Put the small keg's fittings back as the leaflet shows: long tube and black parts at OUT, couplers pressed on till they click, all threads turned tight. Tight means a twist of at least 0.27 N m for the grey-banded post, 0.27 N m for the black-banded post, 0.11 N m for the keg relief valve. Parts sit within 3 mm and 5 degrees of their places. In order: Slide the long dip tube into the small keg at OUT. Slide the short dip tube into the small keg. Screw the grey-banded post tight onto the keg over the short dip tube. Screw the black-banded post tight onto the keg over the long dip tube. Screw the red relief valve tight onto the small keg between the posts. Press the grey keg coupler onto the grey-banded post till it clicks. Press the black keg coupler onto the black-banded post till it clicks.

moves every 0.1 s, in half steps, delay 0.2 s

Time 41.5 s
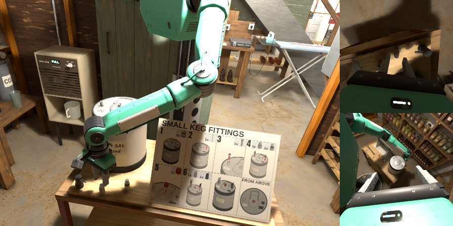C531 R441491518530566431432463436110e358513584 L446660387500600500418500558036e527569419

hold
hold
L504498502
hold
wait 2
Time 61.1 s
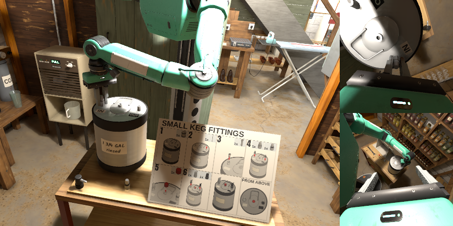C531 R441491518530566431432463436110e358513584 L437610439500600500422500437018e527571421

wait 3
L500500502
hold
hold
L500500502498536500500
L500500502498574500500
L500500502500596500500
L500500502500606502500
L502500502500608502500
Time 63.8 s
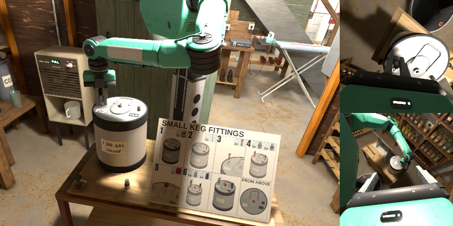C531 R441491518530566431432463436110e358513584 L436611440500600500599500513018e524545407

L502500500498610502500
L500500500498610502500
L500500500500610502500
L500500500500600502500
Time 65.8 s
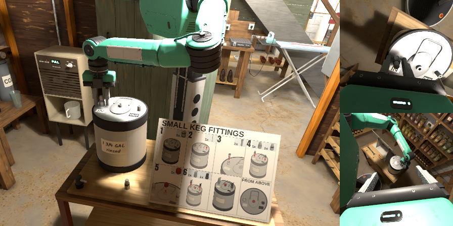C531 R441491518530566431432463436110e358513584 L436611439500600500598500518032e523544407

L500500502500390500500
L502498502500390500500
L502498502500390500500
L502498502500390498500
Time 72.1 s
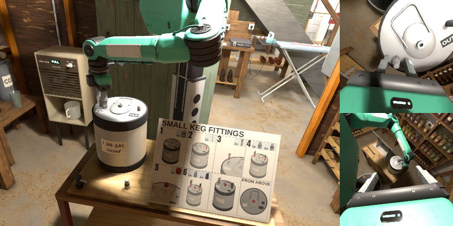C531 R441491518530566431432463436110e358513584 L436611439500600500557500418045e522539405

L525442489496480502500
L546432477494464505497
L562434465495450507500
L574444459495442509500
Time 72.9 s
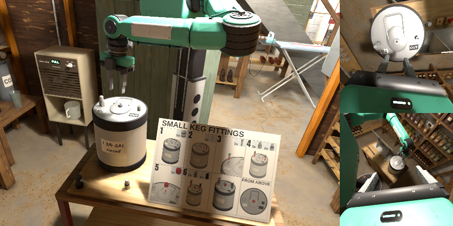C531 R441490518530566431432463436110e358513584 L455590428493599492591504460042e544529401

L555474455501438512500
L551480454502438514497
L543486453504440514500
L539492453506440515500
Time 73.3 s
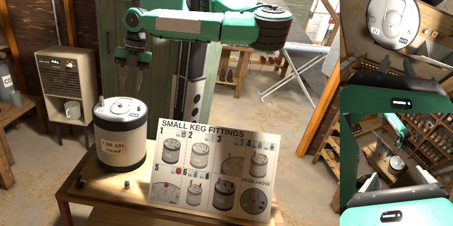C531 R441491518530566431432463436110e358513584 L468583418488599488599513505042e563525403

L533498452508440515500
L531504452508442515500
L527508451510442515500
L523510451512442517500
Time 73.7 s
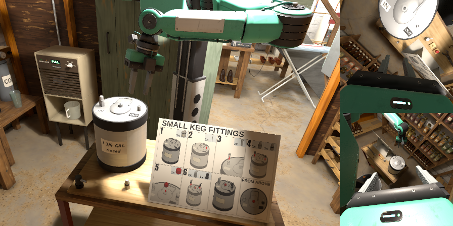C531 R441490518530566431432463436110e358513584 L476582407483598486584522549039e577522407

L521516453512440517500e525488511
L517520456514440515500
L513524458516442512500
L510530465516442512500
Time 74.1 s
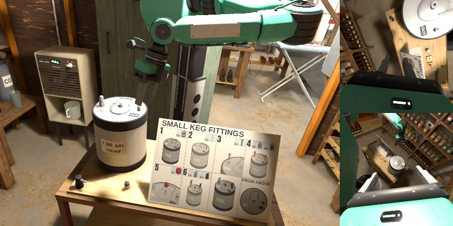C531 R441491518530566431432463436110e358513584 L481586396477596486551524583039e585520410

L507534469515442510500
L503538475517442508497
L500544482517440506500
L496548486517440506500
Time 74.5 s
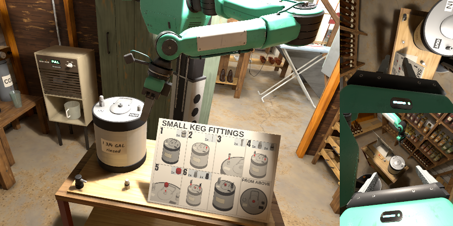C531 R441491518530566431432463436110e358513584 L483593388475596487508515599039e587521411

L495552491517440504500
L491556495516440502500
L488560501516440500500
L487564506518440498500
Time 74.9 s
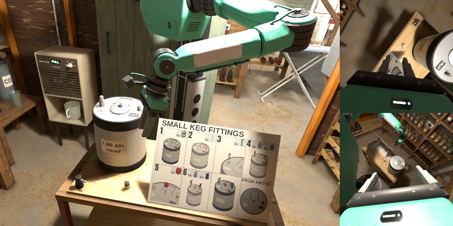C531 R441491518530566431432463436110e358513584 L482605385477597489463501593036e584525410

L483568510516440496500
L480572514515440494500e448536490
L478574517513440494500
L478574519511440493500
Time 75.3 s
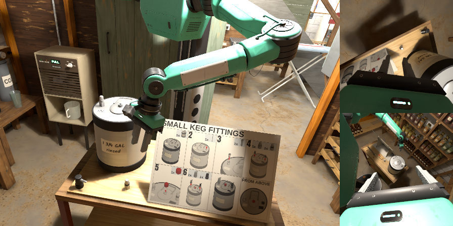C531 R441491518530566431432463436110e358513584 L478620386483598493426492566036e576533408

L480576520511440491500
L478576519511438491500
L478576519509438491500
L478576519507440491500
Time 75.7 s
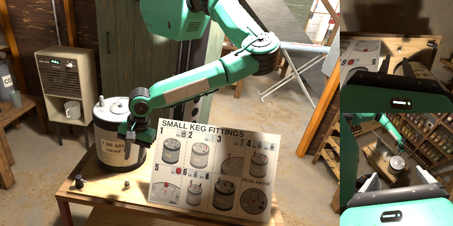C531 R441491518530566431432463436110e358513584 L473637389491600496404493526036e564542407

L480572516505450491500
L485566514503462494500
L493548509502478496500
L500530504500492498500
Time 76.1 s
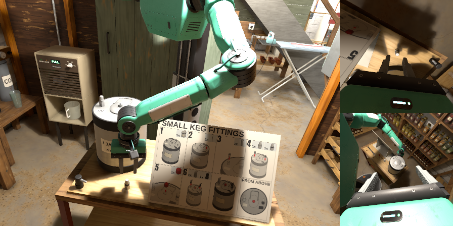C531 R441491518530566431432463436110e358513584 L469654392499600500401499484036e552554410

L500512502
hold
hold
hold
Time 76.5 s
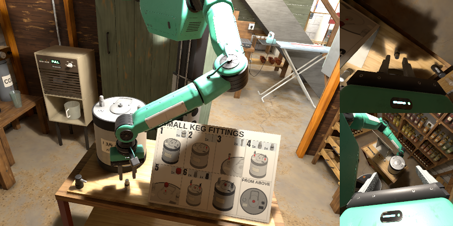C531 R441491518530566431432463436110e358513584 L468660393500600500403500478036e548559412

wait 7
L500512502
L498528502
L498542502500502500500
L498548502
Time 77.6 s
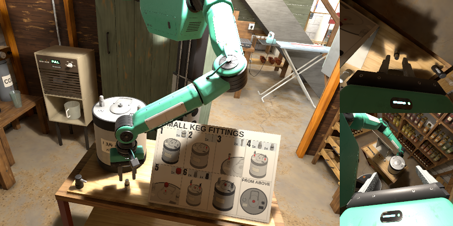C531 R441491518530566431432463436110e358513584 L468662393500600500402500478036e547559412

L498538502
L500524502
L502510502
hold
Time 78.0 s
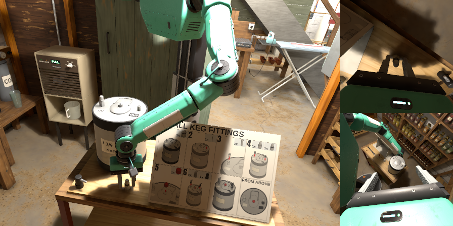C531 R441491518530566431432463436110e358513584 L467671393500600500402500479036e543564415

hold
L500496502500500500465
hold
hold
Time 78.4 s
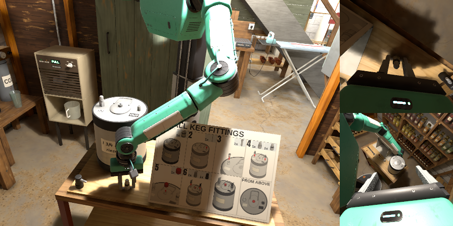C531 R441491518530566431432463436110e358513584 L468672393500600500402500479035e542565415

hold
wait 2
L500484502
L500464500498502502500
L499438492494504505500
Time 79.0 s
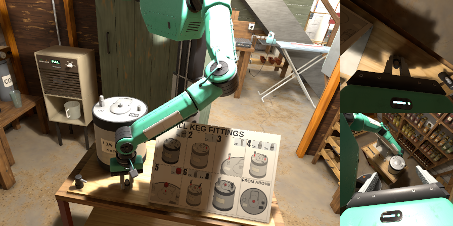C531 R441491518530566431432463436110e358513584 L467672393500600500402500479018e542565415

L500416484493506505500e527454475
L497402474489510507500
L497400470487514510500
L496400468485514510500
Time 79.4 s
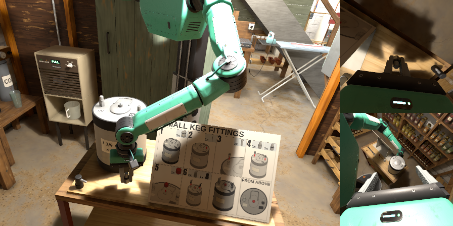C531 R441491518530566431432463436110e358513584 L467660391497600496402497482018e548558411

L495400470485514508500
L498398482487516508500
L502396496487516506500
L506400515488518503500
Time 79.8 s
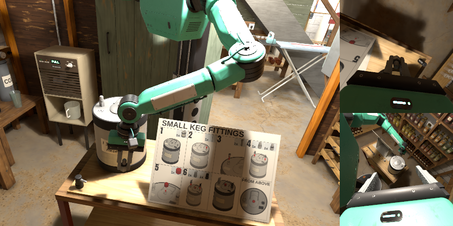C531 R441491518530566431432463436110e358513584 L466638384490599486401489493018e557547408

L508406537492520501500e530458495
L513418557496518496500e524464495
L515432575499518494500e518474498
L516444589503518492500e510482499
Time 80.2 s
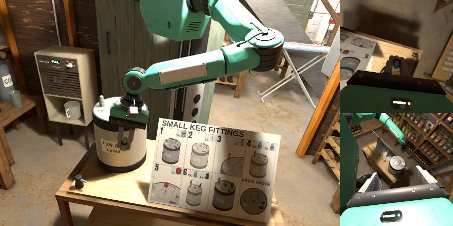C531 R441490518530566431432463436110e358513584 L467617387484597480401486508018e566538406

L517450593505516489500
L517460599509516489500
L514468603511514489500
L510480608517512486500
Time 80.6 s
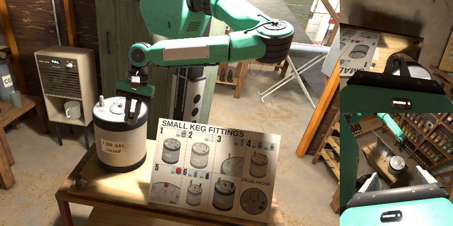C531 R441491518530566431432463436110e358513584 L470604404487597482403491520018e569533406

L506492606520510484500
L504506588518506486500
L502520570515504490500
L503524540
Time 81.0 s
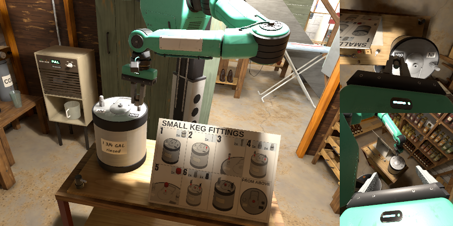C531 R441491518530566431432463436110e358513584 L473599426495600493404497529018e565534405

L502522516504502498500e488504497
L502512504e492502499
Le496504500
hold
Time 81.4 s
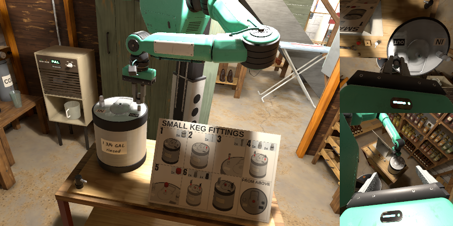C531 R441491518530566431432463436110e358513584 L473604435500600500405500531018e561537405

hold
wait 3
L500500502
L502502502
L502504502
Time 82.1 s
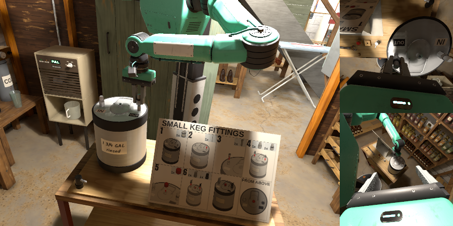C531 R441491518530566431432463436110e358513584 L473604435500600501405500531018e561538405

L502506502
L500508502
L500508502
L500506502
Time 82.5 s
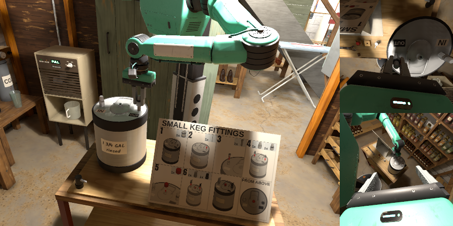C531 R441491518530566431432463436110e358513584 L473606435500600501405500531018e561538405

L500506502
L500506502
L500508502
L500508502
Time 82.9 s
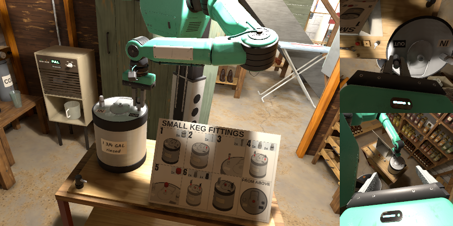C531 R441491518530566431432463436110e358513584 L473608435500600501405500531018e561539405

L500508502
hold
L500498502
hold
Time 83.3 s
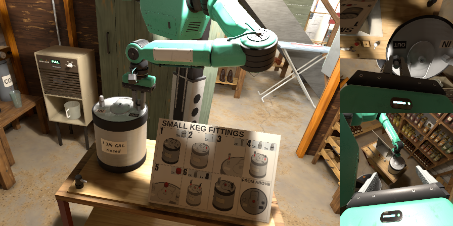C531 R441491518530566431432463436110e358513584 L473610435500600500405500531018e560540406

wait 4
L500498502500504500500
L500498502500532502500
L500498502500566502500
L500498502500590502500
L500498502500604502500
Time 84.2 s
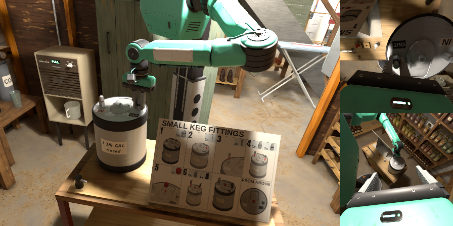C531 R441491518530566431432463436110e358513584 L473610435500600501409500541018e560539406

L500498502500610502500e491486495
L500498502500610504500
L500498502500610504500
L500498502500610502500e493484495
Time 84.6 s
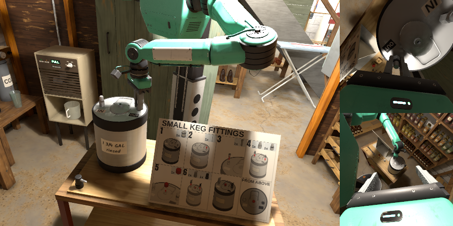C531 R441491518530566431432463436110e358513584 L473610435501600500461500592018e559537405

L500498502500610502500
L500498500502610502500
L500498500502610502500
L500498500500610502500e493484495
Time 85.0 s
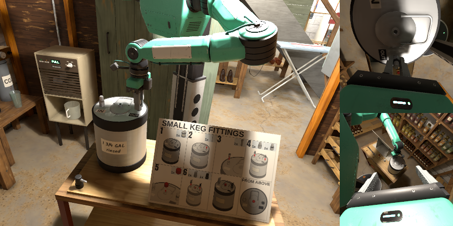C531 R441490518530566431432463436110e358513584 L473610435500600500542500591018e558534404

L500498500500612502500
L500498500500612502500
L500498500500610502500
L500498500500610502500e492486497
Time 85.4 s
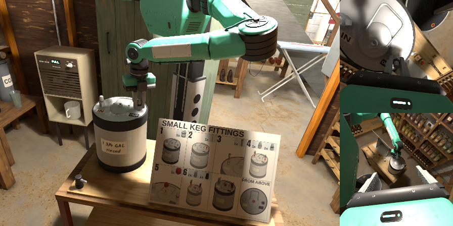C531 R441491518530566431432463436110e358513584 L473610435500600500595500530018e557531403

L498498500500610502500
L498498500500610502500
L498498500500610502500e492488497
L498498500500608502500
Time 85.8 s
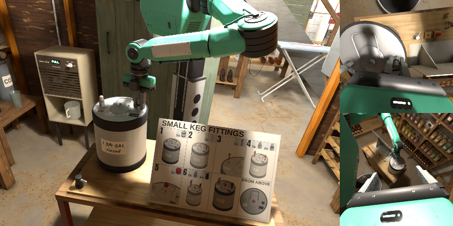C531 R441490518530566431432463436110e358513584 L473610435501600500586500449018e556528402

L498498500502596504500
L496498500502582502514e494488497
L496498500500548502500
L498498502500516502500
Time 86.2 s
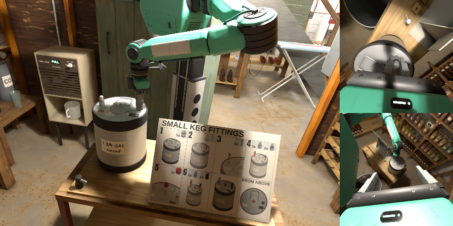C531 R441491518530566431432463436110e358513584 L473610435501600500524500403018e555526402

hold
L502498502500494500500
L502498502500464500500
L502498502500430500500
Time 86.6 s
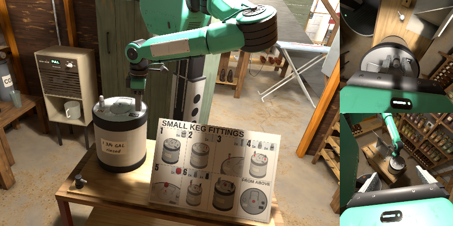C531 R440491518530566431432463436110e358513584 L473610435500600500502500400032e555525401

L500498502500408500500
L500500502500396498500
L500500502500390498500e496512502
L500498502500390500500
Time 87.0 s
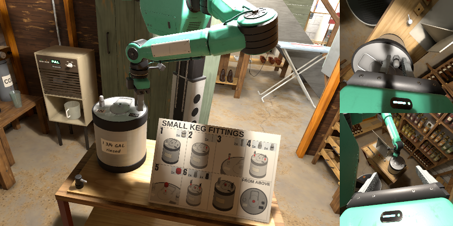C531 R441491518530566431432463436110e358513584 L473610435500600500546500411032e556527402

L502498502500390500500
L502498504500390498500
L502498502500390498500e498510502
L500498502500390500500
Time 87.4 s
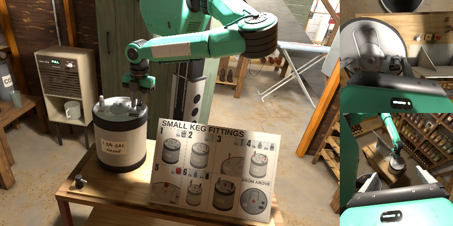C531 R441491518530566431432463436110e358513584 L473610435500600501597500474032e557530403

L500498502498390500500
L500498502500388498500
L500498502500390498500
L502500502500390500500e500512504
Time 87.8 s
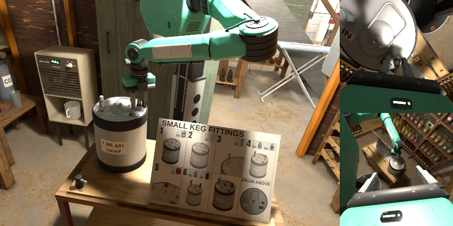C531 R441491518530566431432463436110e358513584 L473610435500600500584500555032e558532403

L502500504498390500500
L502498502498390498500
L500498502500390498500
L500498502500390500500e500512504
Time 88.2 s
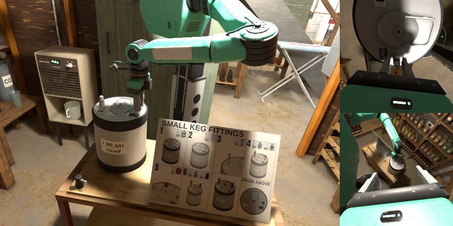C531 R441491518530566431432463436110e358513584 L473610435500600500515500599032e559535404

L500498502500390500500
L502498502500390500500
L502500502500390498500e500512504
L502498502500390498500
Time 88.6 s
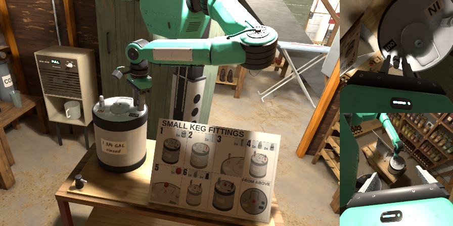C531 R441491518530566431432463436110e358513584 L473610435500600501437499578032e560538405

L500498502500390498500
L500500504500392498500
L500498502498400498500
L500498502498416500500e498508502
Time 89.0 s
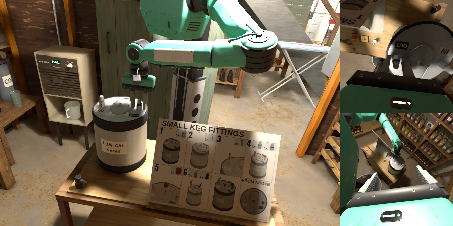C531 R441491518530566431432463436110e358513584 L473610435500600501400500506032e561541406

L502498502500450500500
hold
hold
L500498502500500500468
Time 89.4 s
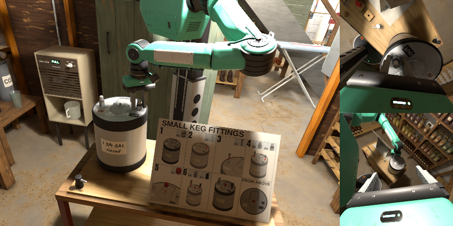C531 R441491518530566431432463436110e358513584 L473610435500600500414500448032e561543407

hold
hold
hold
hold
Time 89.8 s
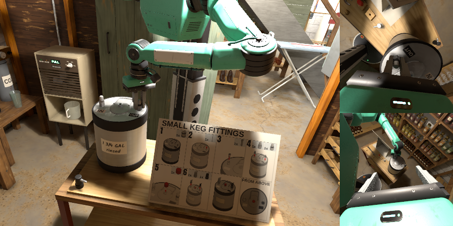C531 R441490518530566431432463436110e358513584 L473610435500600501415500447019e562543407

hold
L500498500498536500500
L500498500498572502500
L498498500500594502500
L498498500500606502500
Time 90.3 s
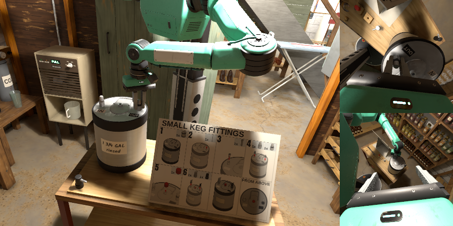C531 R441490518530566431432463436110e358513584 L473610435500600500407500464018e561543407

L498498502500610502500e493480491
L498498502500612502500
L498498502500612502500
L498498502500612504500
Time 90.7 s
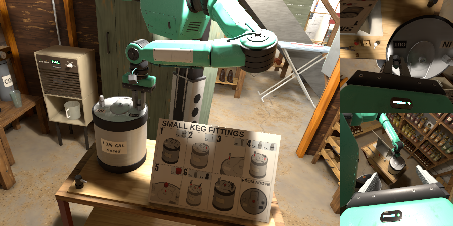C531 R441491518530566431432463436110e358513584 L473610435501600500408501540018e560540406

L500498502500612504500
L500498502500612502500e493484495
L498498502502610502500
L498498502502610502500
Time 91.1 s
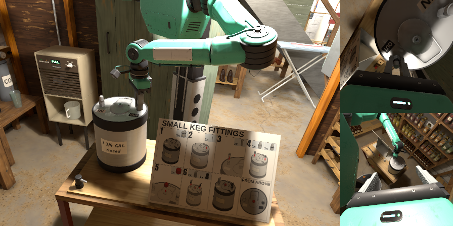C531 R441491518530566431432463436110e358513584 L473610435501600500469500595018e559538405

L498498502502610502500
L498498502502612502500e491484495
L498498502502610502500
L498498502502610502500
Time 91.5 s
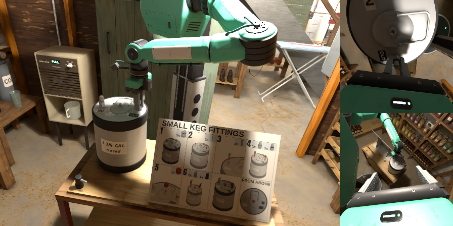C531 R441490518530566431432463436110e358513584 L473610435501600500550500587018e558535404

L498498502502610502500
L498498502502610502500e493484495
L498498502502612502500
L498498502502610502500
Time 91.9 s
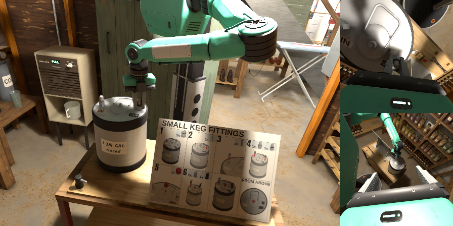C531 R441491518530566431432463436110e358513584 L473610435501600500598499522018e557532403

L498498502502610502500
L498498502500612502500e491482495
L498498502500612502500
L498498502500608502500
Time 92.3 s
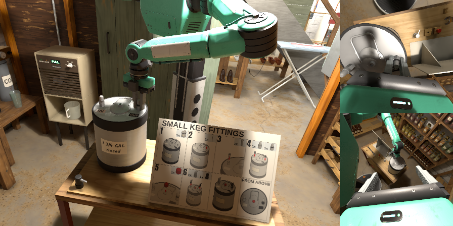C531 R441491518530566431432463436110e358513584 L473610435501600500581500442018e556529402

L498498502500598502500
L498498502502582502514
L498498502502548502500
L498498502500518502500
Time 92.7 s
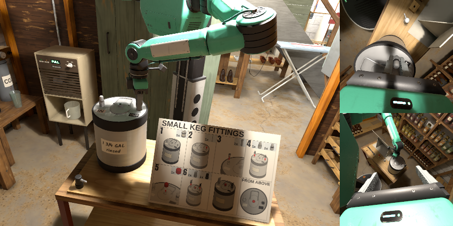C531 R441491518530566431432463436110e358513584 L473610435501600500518499402018e555526402

hold
L502498504500494500500
L502500502500464500500e498502500
L502500502500430500500
